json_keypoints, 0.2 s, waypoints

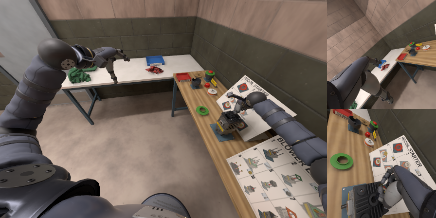R 708 -292 1031, 0 0 -100, 97 -24 0, 4, tips 20 33 106, 18 58 108, 6 45 69, -10 42 61, -22 41 56. L 518 330 1326, 47 -4 -88, -88 8 -47, 96, tips 15 13 123, 24 -106 124, 6 -106 126, -10 -40 66, -22 -39 60. Base. Camera 127 22 1556, 66 19 -72, 27 -96 0
{"right": {"points": [707.7, -291.4, 1151.0, 696.2, -288.9, 1031.0, 719.0, -294.5, 1031.0], "thumb": [19.7, 33.0, 106.4], "index": [18.3, 58.1, 107.8], "middle": [6.4, 44.9, 69.2], "ring": [-10.0, 42.4, 61.2], "little": [-22.2, 40.6, 55.7]}, "left": {"points": [461.9, 335.0, 1431.7, 466.7, 334.1, 1298.5, 568.8, 325.1, 1352.7], "thumb": [14.8, 12.7, 122.8], "index": [23.9, -106.0, 124.2], "middle": [6.4, -105.9, 125.7], "ring": [-9.8, -40.2, 66.0], "little": [-21.6, -39.0, 59.5]}, "base": [0.0, 0.0, 0.000]}

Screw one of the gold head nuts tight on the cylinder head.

{"right": {"points": [708.5, -291.5, 1151.1, 696.2, -288.9, 1031.1, 720.3, -294.9, 1031.1], "thumb": [13.7, 33.0, 106.4], "index": [23.3, 59.1, 107.8], "middle": [6.4, 44.8, 68.4], "ring": [-10.0, 42.4, 60.4], "little": [-22.0, 40.6, 55.8]}, "left": {"points": [462.2, 335.1, 1431.5, 467.0, 334.2, 1298.3, 569.2, 325.2, 1352.6], "thumb": [14.8, 12.8, 123.1], "index": [23.8, -106.3, 124.2], "middle": [6.4, -105.7, 125.6], "ring": [-9.8, -40.3, 65.4], "little": [-20.6, -39.1, 59.1]}}
